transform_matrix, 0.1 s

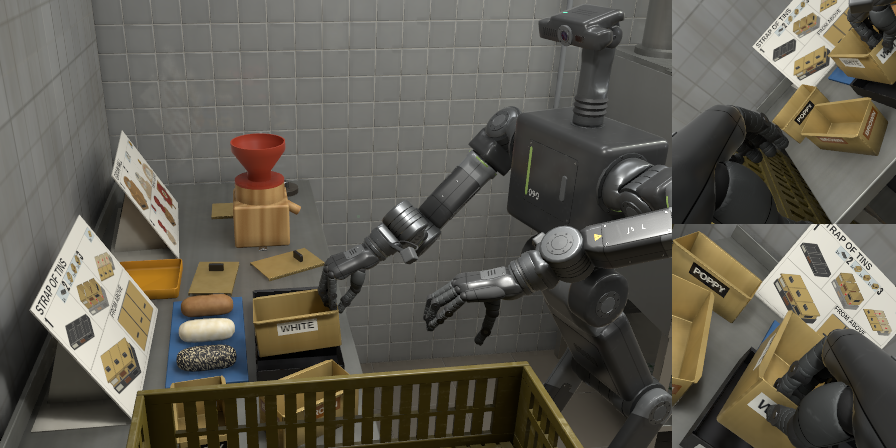R 534 -37 163, 21 -4 -98, 97 -15 22, 0, tips 16 39 124, 21 52 126, 4 51 125, -13 50 122, -28 53 109. L 434 250 257, 31 -10 -95, -80 51 -31, 71, tips 15 -4 125, 21 -90 126, 4 -90 125, -12 -91 122, -27 -92 108. Base. Camera 1010 1111 900, -35 -84 -41, -93 38 1
right matrix: 0.155 0.965 0.211 0.534 0.988 -0.150 -0.041 -0.037 -0.008 0.215 -0.977 0.163; gripper: 0.000; thumb: 0.016 0.039 0.124; index: 0.021 0.052 0.126; middle: 0.004 0.051 0.125; ring: -0.013 0.050 0.122; little: -0.028 0.053 0.109
left matrix: -0.514 -0.800 0.308 0.434 -0.854 0.510 -0.099 0.250 -0.078 -0.314 -0.946 0.257; gripper: 0.071; thumb: 0.015 -0.004 0.125; index: 0.021 -0.090 0.126; middle: 0.004 -0.090 0.125; ring: -0.012 -0.091 0.122; little: -0.027 -0.092 0.108
base: 0.000 0.000 0.000

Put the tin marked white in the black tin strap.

right matrix: 0.150 0.965 0.214 0.534 0.989 -0.145 -0.042 -0.037 -0.009 0.218 -0.976 0.159; thumb: 0.017 0.073 0.106; index: 0.018 0.028 0.114; middle: 0.004 0.048 0.124; ring: -0.012 0.044 0.119; little: -0.027 0.053 0.109
left matrix: -0.514 -0.800 0.309 0.434 -0.854 0.510 -0.099 0.250 -0.078 -0.315 -0.946 0.258; ring: -0.013 -0.091 0.122; little: -0.027 -0.093 0.108
